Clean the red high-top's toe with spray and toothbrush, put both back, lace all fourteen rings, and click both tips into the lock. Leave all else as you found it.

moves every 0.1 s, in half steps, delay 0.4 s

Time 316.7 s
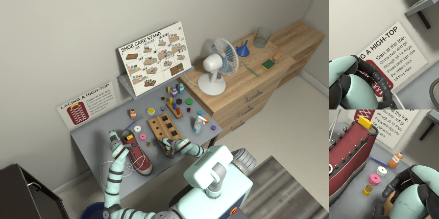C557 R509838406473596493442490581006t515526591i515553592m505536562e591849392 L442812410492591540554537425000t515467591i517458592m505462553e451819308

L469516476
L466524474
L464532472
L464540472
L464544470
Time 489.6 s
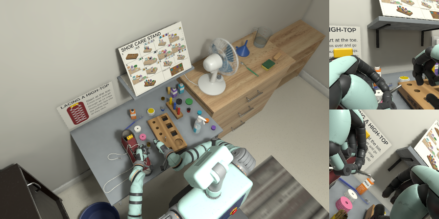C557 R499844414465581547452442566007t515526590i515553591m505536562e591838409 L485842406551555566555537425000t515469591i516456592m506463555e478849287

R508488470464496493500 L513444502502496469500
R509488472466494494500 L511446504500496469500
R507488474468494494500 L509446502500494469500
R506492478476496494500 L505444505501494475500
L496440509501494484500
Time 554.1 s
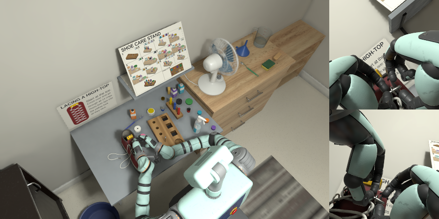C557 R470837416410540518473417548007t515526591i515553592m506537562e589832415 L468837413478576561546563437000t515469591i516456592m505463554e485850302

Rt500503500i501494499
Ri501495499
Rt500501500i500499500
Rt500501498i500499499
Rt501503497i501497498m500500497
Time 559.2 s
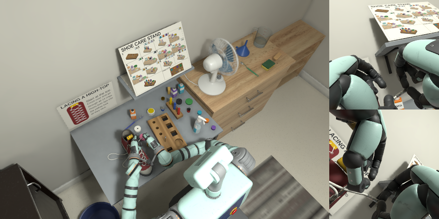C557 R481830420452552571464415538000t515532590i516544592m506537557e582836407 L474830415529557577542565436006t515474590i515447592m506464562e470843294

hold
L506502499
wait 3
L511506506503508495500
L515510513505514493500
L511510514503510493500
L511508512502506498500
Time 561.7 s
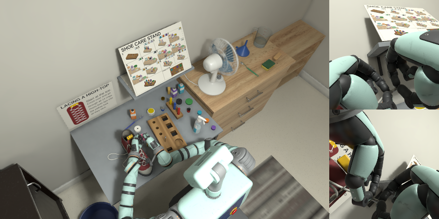C557 R481830420453552571463415538000t515532590i516544592m506537557e581836407 L477832419538553576540565435000t515469591i516456592m506464562e466839296

Lm500500497
Rt501501500 Lm500500497
Ri500499500
Rt500499500i500501500 Lm500500497
Rt500499500i500502500
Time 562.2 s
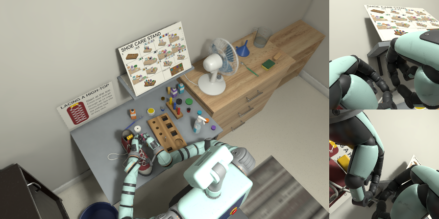C557 R481830420453552571463415538000t515532590i516544592m506537557e581836407 L477832419538553576540565435000t515469591i516456592m506464559e466839296

Rt500498500i500503500
Rt500497500i500503500 Lm500499499
Rt500494500i499507500m500500501
Rm500500503
Rt500498500i499505500m500500504
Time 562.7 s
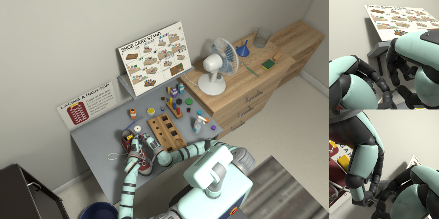C557 R481830420453552571463415538000t515531590i516545592m506537557e581836407 L477832419538553576540565435000t515469591i516457592m506464556e466839296

hold
R506500499m499500503
R521502504498500498500 L507500497500500498500
R539504513491500498500 L507496497499500494500
R550504525481498496500 L506490499497500486500
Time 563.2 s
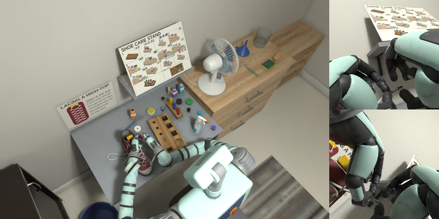C557 R481830420453552571463415538007t515526590i515552592m506537560e581836407 L477832419538553576540565435000t514469591i516457592m506463555e466839296

R552502529470496492500e541486531 L506482501496500480500
R542504508467496488500 L508472500493500477500
R529506482467496488500 L508466500493498473500
R522508465465498488500 L508462500492498471500
R518510458465498488500 L511460502492500469500e486478535
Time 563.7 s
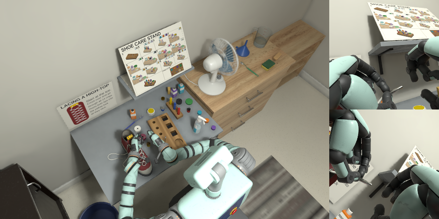C557 R489831425454561564460421546006t515526590i515553592m505537562e588837409 L477831419542551575545560434000t514469591i516457592m506463555e466840296

R518510458465496488500 L511460502492500469500e486478535
R519510460465496488500 L509460502492498471500e491482536
R519512460465496488500 L509460502492498471500
R519510460465496488500e477510476 L511458502492498471500
R519510460465498488500e477508474 L511460502492498471500
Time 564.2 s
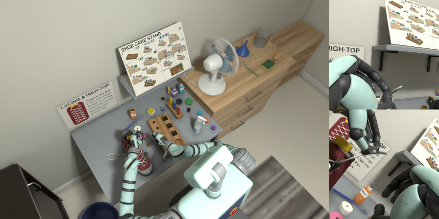C557 R496834418460583538451445568006t515526590i515553592m505537562e592841406 L478820420554543573560541431000t514469591i516457592m506463555e466839300

R519512460467498488500e478502482 L509460502492498471500
R517512464471496489500e484494503 L506456499497498472500
R513508473478496492500e487488517 L499454496501494473500
R507504484489498494500e489488518 L493450493508490476500
Re491488518 L488444490514486479500
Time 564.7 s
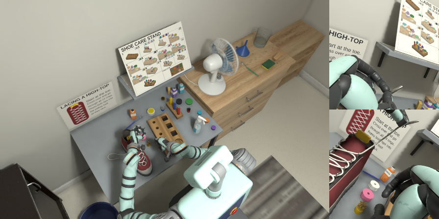C557 R501837406468595506444476579006t515526590i515553592m505537562e589847395 L479808421563531571570517431000t514469591i516457592m506463555e467837307

L485442487517484480500
R503500495500500500500 L485444487517484480500
L480446483517486482500
L478446480513488485500
L475448476512490488500
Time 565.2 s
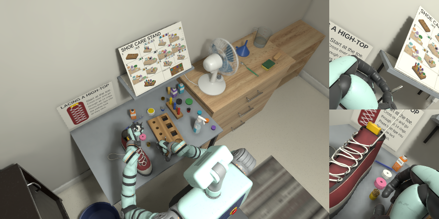C557 R504838402474596493442490581006t515526590i515553592m505537562e587847393 L476793420562511578578503438000t514469591i516457592m506463555e469837312

L475450474512492488500
L473450475512492488500
L475448474512492488500
L475448474510492488500
L473450475510492488500
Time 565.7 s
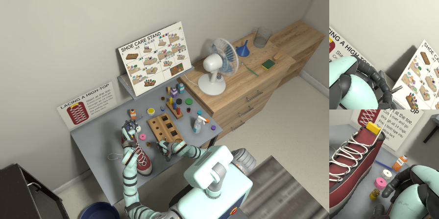C557 R504838402473596493442490581006t515526590i515553592m505537562e587848393 L469778415553492585585498447000t514469591i516457592m506463555e474839316

L473450475512492488500
L475450474512494488500
L475448474512494488500
L474448472510492488500
L474448472510492488500
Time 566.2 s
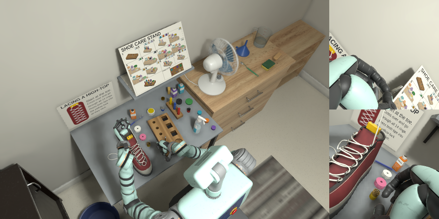C557 R504838402473596493442490581006t515526590i515553592m505537562e587848393 L460763409544477587588493453000t514469591i516457593m506463555e472835320

L475452476510492490500
L487472486507494493500
L499490494
hold
hold
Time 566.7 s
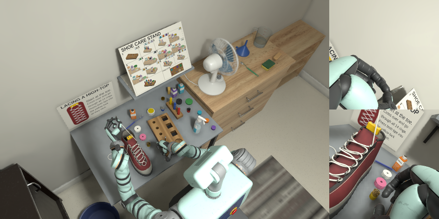C557 R504838402473596493442490581006t515526590i515553592m505537562e587848393 L451749402535464586590487458000t514469591i516457593m506463555e470830325

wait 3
R503502495 L503498495
hold
R503500495
hold
hold
L512514508492500514500t502490495i502509493
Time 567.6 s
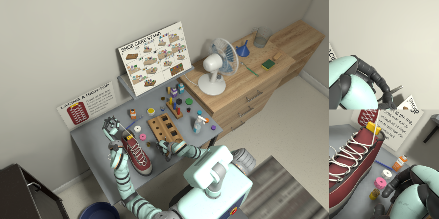C557 R504839402473596493442490581006t515526590i515553592m505537562e587848393 L450746401532461586590486460000t514469591i516457593m506463555e470828327

L520530519485500529500t503483490i503515487
L523536522482500534500t504477484i505520481
L523536522480498532500t504477483m500500499
L523536524480498532500t504477483
L523536524482500534500m500499498
L523536524482500534500i505521481
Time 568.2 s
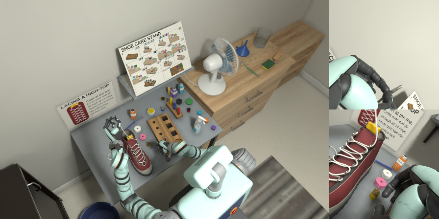C557 R504838402473596493442490581006t515526590i515553592m505537562e587848393 L451750404536470588592493460000t515469591i516457592m506463555e468829324

L525536522482500532500e480484492
L525536522482500532500
L523536524480498532500
L525536524480498532500
L525534524482500532500
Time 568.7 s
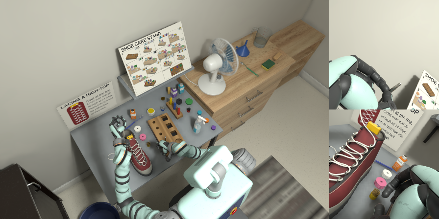C557 R504838402473596493442490581006t515526590i515553592m505537562e587848393 L457761411540498592591516461000t515468591i516457592m506462553e465828320

L525534526482500534500
L525536524482500534500
L527536523482500532500
L527536523480498532500
L527538525480498532500
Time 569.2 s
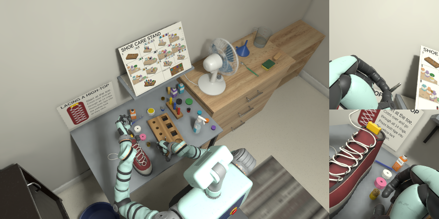C557 R504838402473596493442490581006t515526590i515553592m505537562e587848393 L462772418534526590583536458000t515468591i516457592m506462553e461826319

L527538525482500532500
L525536526482500532500
L525538524482498532500e498474523
L527538523482498534500
L527536523482500534500
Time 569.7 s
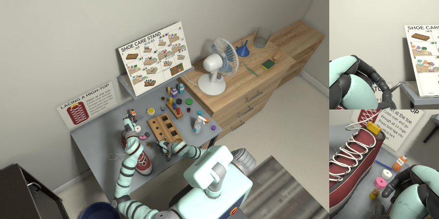C557 R504838402473596493442490581006t515526590i515553592m505537562e587848393 L468783426520551583569553451000t515468591i516457592m506462553e461823322

R500498498502500502500 L521532516482502532500
R496496503505500505500 L514526508484504532500
R493494505510498508500 L504520499486506533500
R491490508512498510500 L500516490486508533500
R489490508512498512500 L497514486486510533500
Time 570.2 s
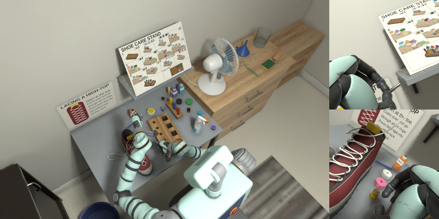C557 R504838402473596493442490581006t515526590i515553592m505537562e587847393 L473794433500568573551563442000t515468591i516457592m506462553e461819327

R490490510512500512500 L497514486486510533500
R490490510512500512500 L497514486486510533500e476466494
R490490510512498512500 L498514488486510533500e477466496
R489490508512498512500e506476540 L498514488486510533500e483470497
R490490510512498512500 L498516488486510533500e485472497
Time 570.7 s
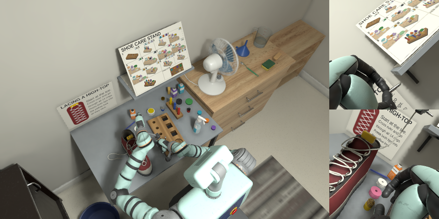C557 R501836405466594501442478579006t515526590i515553592m505537562e589845398 L473800433481574564526567430000t515468591i516457592m506462553e458814326

R490490510512498512500 L500514488488510533500e487472498
R490492510512500510500 L497516486486510535500
R490492510512500510500 L497516486486510535500
R489492508514498511500 L497516486486510533500
R490492510514498511500 L497516486486508533500
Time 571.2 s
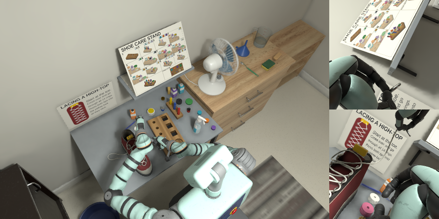C557 R497833409456589512445463575006t515526590i515553592m505537562e592842404 L471804430462573557498561421000t515468591i516457592m506462553e452807323

R490492510512500512500 L498516488488508533500
R490492510512500512500 L498516488488510533500
R490492512512498512500 L497516486486510533500
R490492510512498512500 L497516486486508533500
R490490510512498512500e496476523 L497518486486508533500e497476505
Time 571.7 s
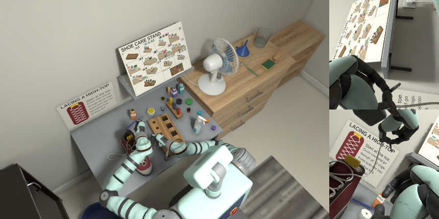C557 R493830413447582522449448569006t515526590i515553592m505537562e594840408 L468808427444563553472546416000t515468591i516457592m506462553e448801320

R488490512514498511500e495474525 L491526483488508531500
R488490512515498513500e492478522 L484532483487508529500
R486492513515500513500e491482518 L482538481487508529500
R486490513514500511500e491484514 L482534481489508527500
R493494505510498508500 L489522486493504516500
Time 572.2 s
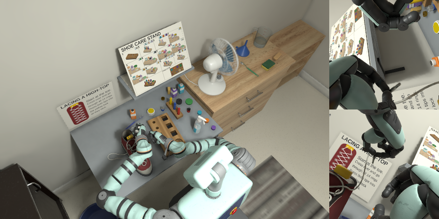C557 R490827418438572531455435561006t515526590i515553592m505537562e596837411 L466812424430549552453523415000t515468591i516457592m506462553e446796318

hold
hold
hold
hold
hold
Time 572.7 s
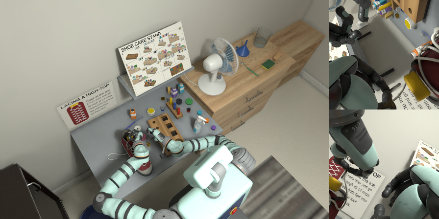C557 R486824422430561538462423552006t515526590i515553592m505537562e596835413 L461820420423536553444502417000t515468591i516457592m506462553e444794314

L504502499
hold
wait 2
L503506495505502513500
L503508495509502525500
L503506495508502519500
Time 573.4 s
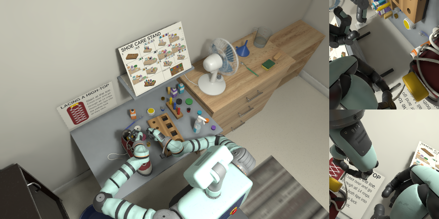C557 R486824422430560538462423552006t515526590i515553592m505537562e596835413 L461820420423536552444502417000t515468591i516457592m506462553e444794314

hold
hold
hold
L504502499
L504504499
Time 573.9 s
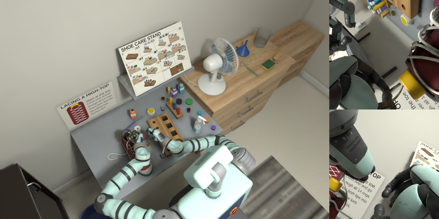C557 R486824422430560538462423552006t515526590i515553592m505537562e596835413 L460821420420524555443499418000t515468591i516457592m506462553e444798313

L504506497
hold
L504506497
hold
hold
hold
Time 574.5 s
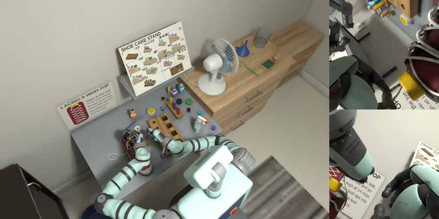C557 R486824422430560538462423552006t515526590i515553592m505537562e596835413 L460821420420523555443499418000t514468591i516457593m506462553e444798313

L503504495
L503506495
L505508495
L505510495
L503510495
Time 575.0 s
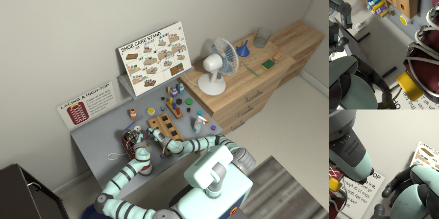C557 R486824422430560538462423552006t515526590i515553592m505537562e596835413 L460822420420523555443499418000t514468591i516457593m506462553e444798313

L503510495498500498500
L503510495
L503512495
hold
hold
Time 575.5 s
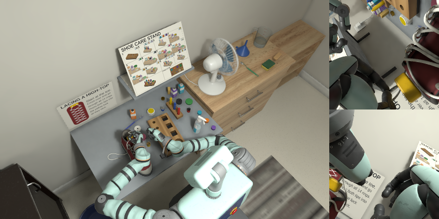C557 R486824422430560538463423552006t515526590i515553592m505537562e596835413 L460822420420523555443499418000t514467591i516457593m506462553e445799313

hold
Lt504479485i505520482
Lt503482488i504517486
Lt502487492i503514490
Lt502489494i503511492
Lt501491495i502510493
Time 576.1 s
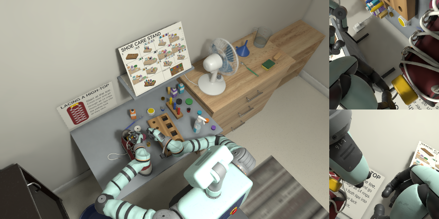C557 R486824422430560538463423552006t515526590i515553592m505537562e596835413 L460824420420524555443499418000t514467591i516456593m506462553e445799313

Lt501492496i502508494
L504500497t501493497i501508495
L504498497t501494497i501507496
L503496495
L503496495t500495497i498506495
Lm500501501
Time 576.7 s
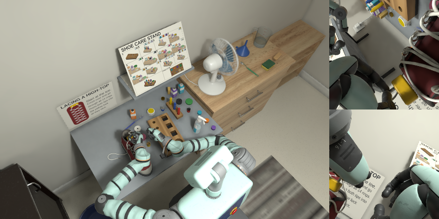C557 R486824422430560538463423552006t515526590i515553592m505537562e596835413 L460824420420524555443499418000t514468591i516456593m506462553e445799313

L506496497t500495497
Li501505496
Li501505497m500500501
hold
L503500495m500500501
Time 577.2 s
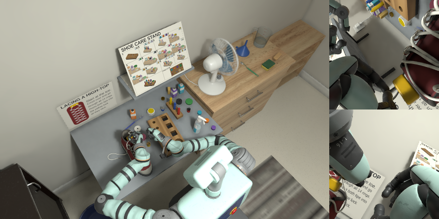C557 R486824422430560538462423552006t515526590i515553592m505537562e596835413 L460823420420524555443499418000t515468591i516456593m506462553e445799313

hold
hold
Lm500500501
hold
Lt500497498i501503497m500500502
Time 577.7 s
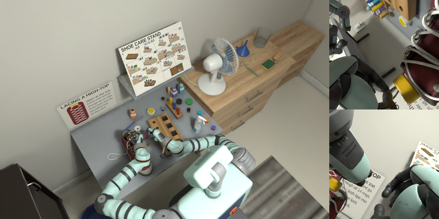C557 R486824422430560538462423552006t515526590i515553592m505537562e596835413 L460823420420524555443499418000t515468591i516456592m506463554e445799313

Lt500502499i500497499m500501504
Lt500505499i499492499m500500503
Lt500506500i499491500m499500505
Lm499500504
Lm500501503
Lm500500502
L504500497
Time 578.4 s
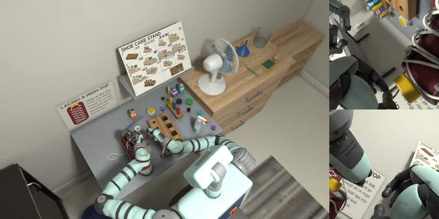C557 R486824422430560538462423552006t515526590i515553592m505537562e596835413 L460823420420524555443499418000t515470590i516454591m506464558e444799313

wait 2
L515496491
L527488481
L524474475504496487500i500501500
L513464471509494474500
L504462471512492467500
